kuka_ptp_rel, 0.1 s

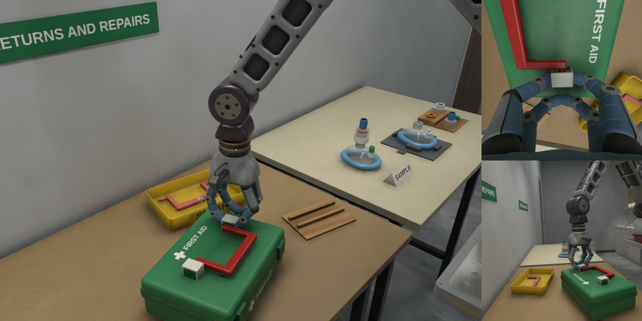R joints -29 41 106 1 34 9, 730 264 106, 0 1 -100, 94 33 0, 24, tips 18 -19 145, 18 21 145, -18 4 140, -18 -5 141. Torso joints 472. Camera 234 759 627, 61 -63 -49, -72 -70 0

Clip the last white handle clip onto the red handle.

PTP_REL {A1 0.01, A2 0.53, A3 0.06, A4 0.04, A5 -0.58, A6 -0.04}
GRIP(9.6)
